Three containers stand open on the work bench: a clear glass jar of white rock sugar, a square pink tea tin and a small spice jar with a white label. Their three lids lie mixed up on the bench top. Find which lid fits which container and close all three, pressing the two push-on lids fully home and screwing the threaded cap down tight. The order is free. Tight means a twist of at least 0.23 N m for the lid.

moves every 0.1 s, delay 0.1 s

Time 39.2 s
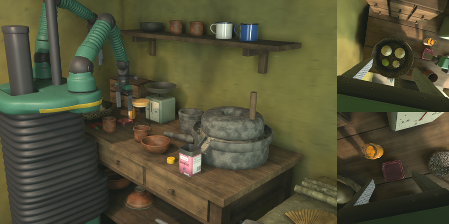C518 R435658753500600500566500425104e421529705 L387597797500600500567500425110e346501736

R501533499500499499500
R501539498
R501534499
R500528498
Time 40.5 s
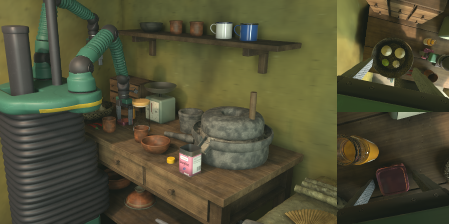C518 R436679753501600500567500426103e423543714 L387597797500600500567500425110e346501736

R500499499500500500460
R500498499500500500460
R500498499500500500490
R500498499500500500490
R500488499500500500490
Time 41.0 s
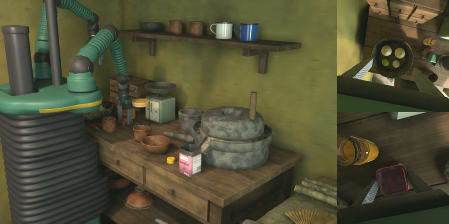C518 R436679753501600500567499426081e423543714 L387597797500600500567500425110e346501736

R500469499
R500451499
R500441499
R501437497
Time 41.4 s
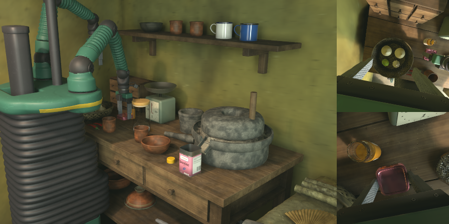C518 R436664753501600500567500426081e421531707 L387597797500600500567500425110e346501736

R503436495
R509439489
R517445480
R526455470
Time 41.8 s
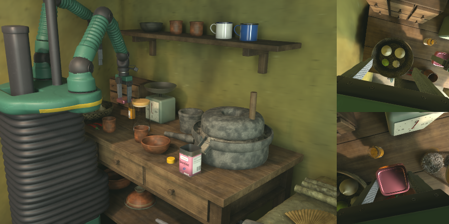C518 R438639750501600500567500426081e419516693 L387597797500600500567500425110e346501736

R534467460
R539479455
R541488453
R542495451
